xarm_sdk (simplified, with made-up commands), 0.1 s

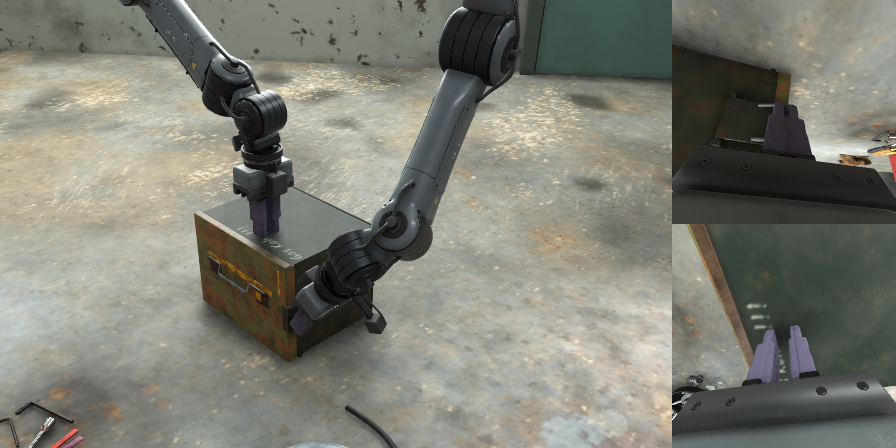R 111 -129 209, 0 0 -100, -90 44 0, 17. L 216 -19 99, -20 -51 -84, 93 -36 0, 3. Base. Camera 1057 349 790, -82 -30 -48, -35 94 1
right.set_servo_cartesian([110.6, -129.0, 209.0, 180.0, 0.1, -116.3])
right.set_gripper_position(156)
left.set_servo_cartesian([215.7, -18.8, 99.2, 179.9, 33.3, 69.0])
left.set_gripper_position(31)
base.move(0.0, 0.0, 0.0)

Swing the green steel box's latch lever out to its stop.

right.set_servo_cartesian([109.1, -132.3, 197.0, 179.9, 0.3, -116.2])
left.set_servo_cartesian([220.4, -4.6, 99.2, 179.9, 33.3, 70.7])
left.set_gripper_position(4)
base.move(0.0, -0.1, 0.0)
